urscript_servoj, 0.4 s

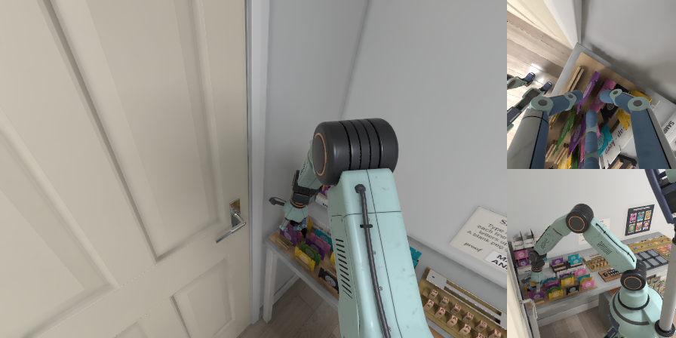R joints 32 32 102 17 31 35, 453 -274 94, 18 -2 -98, 15 -99 5, 30, tips 0 -24 146, 20 12 146, -20 12 147. Torso joints 279. Base. Camera 47 162 744, 70 -45 -55, -54 -84 0
servoj([0.5641, 0.5623, 1.7875, 0.2951, 0.5359, 0.6186])
rq_move(200)
set_thumb([0.000, -0.024, 0.146])
set_index([0.020, 0.012, 0.146])
set_middle([-0.020, 0.012, 0.147])
set_torso([0.279])
set_base([0.000, 0.000, 0.0000])

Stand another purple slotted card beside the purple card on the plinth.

servoj([0.5646, 0.5756, 1.7847, 0.3078, 0.5264, 0.6057])
set_thumb([0.000, -0.023, 0.146])
